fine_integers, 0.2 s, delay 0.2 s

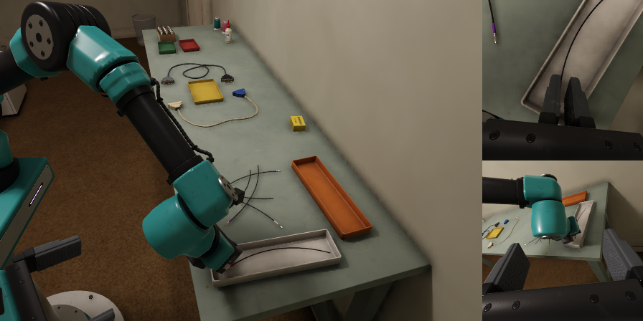R 492 -317 262, 79 59 -18, 54 -80 -27, 94. L 672 -132 55, 48 30 -83, 55 -84 1, 10. Camera 666 -550 644, 5 77 -64, 100 -5 1
49231,-31707,26168,-20247,-3721,-15304,9400,67172,-13181,5545,-27357,-8165,-8485,954

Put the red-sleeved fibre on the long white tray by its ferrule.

49226,-31703,26175,-20249,-3720,-15306,9400,64489,-11681,11896,-27347,-8170,-8478,4054
